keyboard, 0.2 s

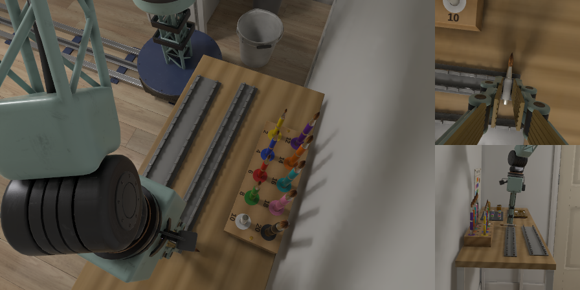R -98 570 32, 8 100 -3, -42 0 -91, 17. Camera 1427, -1 92 39, 100 1 0

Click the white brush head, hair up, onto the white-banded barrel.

> f12
